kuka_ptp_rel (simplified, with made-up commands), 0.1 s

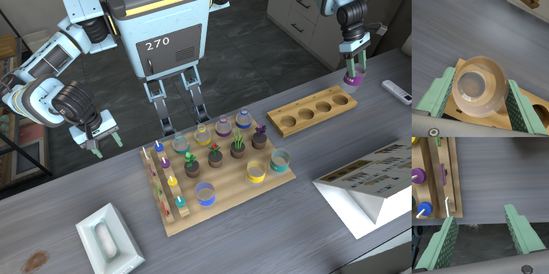R joints 88 61 -56 112 85 -106 -143, 448 -331 234, 1 1 -100, 19 -98 -1, 56. L joints 67 89 -51 97 76 -56 -154, 491 601 195, 49 12 -86, 25 -97 1, 58. Torso joints 453. Base. Camera 960 -186 841, -56 18 -81, 40 91 -7

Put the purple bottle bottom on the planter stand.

L: PTP_REL {A1 -0.84, A2 -0.48, A3 -0.62, A4 -0.56, A5 -0.63, A6 1.42, A7 0.26}
L: GRIP(55.2)
